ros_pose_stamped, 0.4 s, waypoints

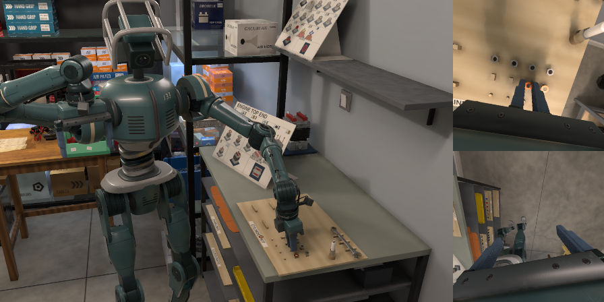R 360 -298 418, 0 0 -100, 0 -100 0, 110. L 606 248 31, 6 18 -98, 95 -31 1, 15. Base. Camera 1387 -571 842, -75 53 -40, 57 82 1
right_pose: {position: {x: 0.3597, y: -0.2984, z: 0.4175}, orientation: {x: -1.000, y: 0.000, z: 0.001, w: 0.000}}
right_gripper: {position: 0.1100}
left_pose: {position: {x: 0.6060, y: 0.2478, z: 0.0309}, orientation: {x: -0.807, y: -0.583, z: -0.078, w: 0.052}}
left_gripper: {position: 0.0148}
base: {forward: 0.0000, left: 0.0000, turn_left: 0.000}

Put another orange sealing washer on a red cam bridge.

right_pose: {position: {x: 0.3595, y: -0.2983, z: 0.4176}, orientation: {x: -1.000, y: 0.000, z: 0.001, w: 0.000}}
left_pose: {position: {x: 0.6059, y: 0.2475, z: 0.0553}, orientation: {x: -0.807, y: -0.583, z: -0.078, w: 0.052}}
left_gripper: {position: 0.0088}
base: {forward: -0.0001, left: 0.0000, turn_left: 0.000}
